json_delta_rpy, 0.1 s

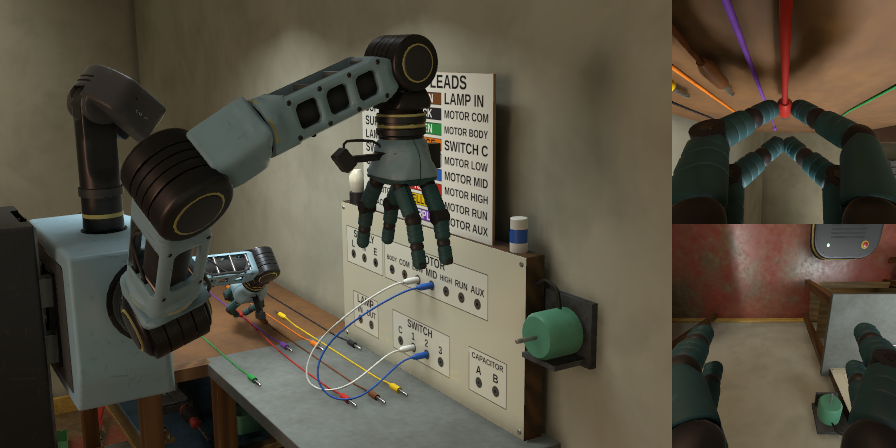R 320 -418 444, 0 0 -100, 0 100 0, 112, tips 19 -66 131, 19 66 131, -19 66 131, -19 -66 131. L 519 674 51, 1 76 -64, -100 1 0, 8, tips 19 13 130, 19 -12 130, -19 -6 130, -19 6 130. Base. Camera -236 -1310 691, 45 87 -20, 88 -47 -3

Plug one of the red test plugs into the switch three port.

{"left": {"position": {"x": 0.0, "y": -0.2, "z": 3.1}, "grip": 0.00}}
